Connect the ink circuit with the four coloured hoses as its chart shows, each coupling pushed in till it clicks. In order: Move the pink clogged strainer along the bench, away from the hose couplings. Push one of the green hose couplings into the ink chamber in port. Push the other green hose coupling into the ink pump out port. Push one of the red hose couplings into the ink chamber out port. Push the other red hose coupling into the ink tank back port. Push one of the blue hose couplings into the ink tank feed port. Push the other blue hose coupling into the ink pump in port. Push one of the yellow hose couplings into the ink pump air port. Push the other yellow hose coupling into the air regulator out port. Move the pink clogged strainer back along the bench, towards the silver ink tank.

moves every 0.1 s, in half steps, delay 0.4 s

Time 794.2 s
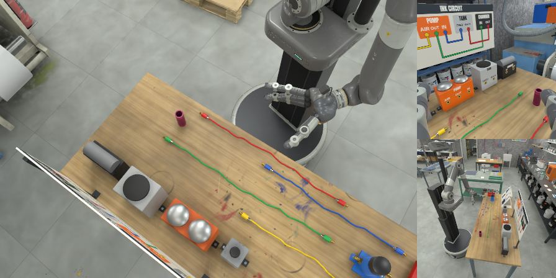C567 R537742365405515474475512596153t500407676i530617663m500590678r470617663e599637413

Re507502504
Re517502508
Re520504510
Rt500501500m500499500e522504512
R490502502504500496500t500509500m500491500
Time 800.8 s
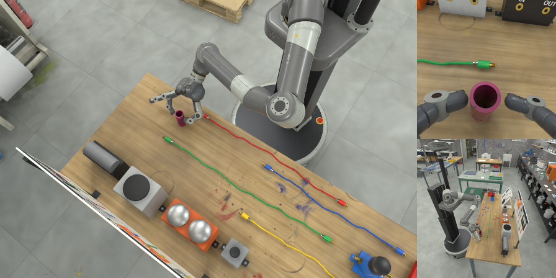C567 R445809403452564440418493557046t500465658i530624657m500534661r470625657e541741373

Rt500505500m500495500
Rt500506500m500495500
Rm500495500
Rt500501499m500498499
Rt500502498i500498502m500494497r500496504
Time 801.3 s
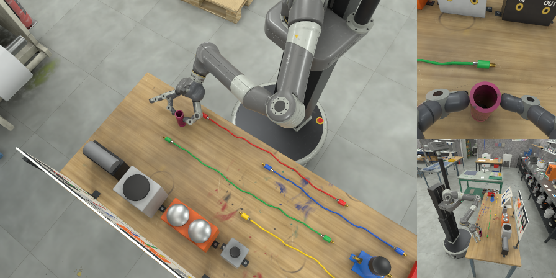C567 R445809403452564440418493557037t500466658i530624657m500526660r470625657e541741373

Rt500505497i500493506m500490495r500493506
Rt500507497i500492507m500489495r500493506
Rt500508498i500492507m500489496r500492506
Ri500492506m500489496r500492506
Rt500508497i500492505r500492506
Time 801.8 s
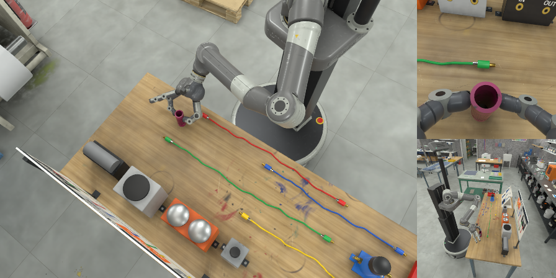C567 R445809403452564440418493557031t500469658i530623658m500523660r470623659e541741373

Ri500493505r500492505
R500498500i500493505r500492505
R502484507i500493504e504506501
R502468518i500499500r500494503e506516503
R493456537i500501499e482520511
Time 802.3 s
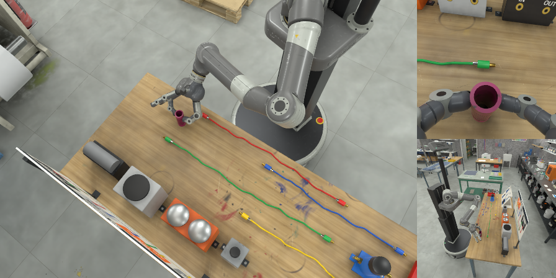C567 R445809403452564440418493557030t500470658i530610669m500523659r470611668e541741373

R478454553i500497501r500496502e454524520
R456468566r500495502e425522532
R439484572i500495503e401508540
R434494572i500495502r500496502
R431500572
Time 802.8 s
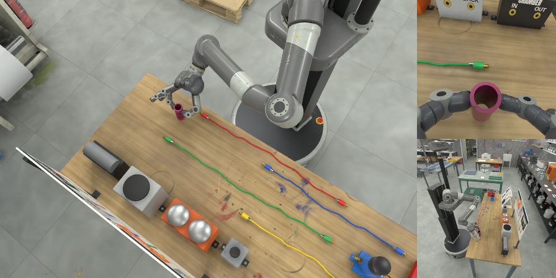C567 R444801409452564440418493557030t500470658i530605671m500523659r470601674e540744374

R431502570
R431502570i500497501r500499500
R434508569
R438516565
R450528552
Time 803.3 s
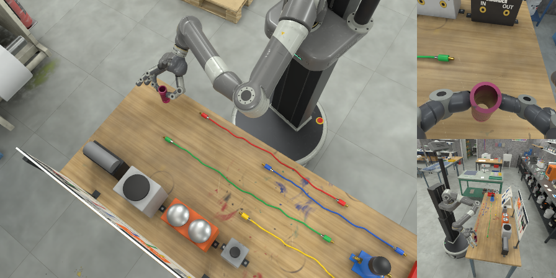C567 R429798426453564439418493557030t500470658i530597675m500523659r470596676e515746386

R465534536
R480532519
R490524507e500512508
R499518501e500502500
R500514500e500498497
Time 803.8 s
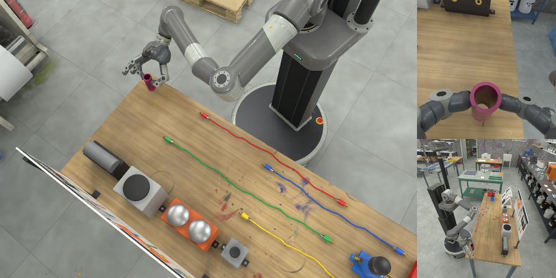C567 R410803445453564439418494557030t500470658i530595676m500523659r470595676e496749403

hold
R500502500
hold
hold
Rt500504498m500494498
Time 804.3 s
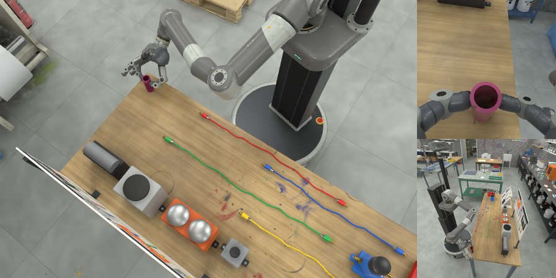C567 R408809447453564439418493557030t500470658i530594676m500523659r470595676e494751407

Rt500499500m500499500
Rt500498500m500501500
Rt500497500m500502500
Rt500496500m500503500
Rt500493502i500509496m500510500r500509496
Rt500491507i500519490m500513506r500517491
Rt500494505i500520488r500517490
Ri500516489r500516489
Ri500512491r500514490
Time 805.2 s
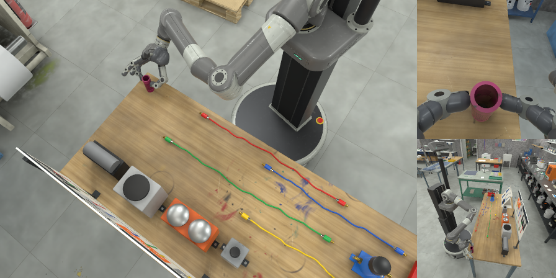C567 R408809447453564440418493557034t500468658i530594676m500525660r470595676e495751407

Ri500509493r500511492
hold
Rt500501500r500502498
Rt500500501i500501499
R500490500t500500501i500501499r500502498
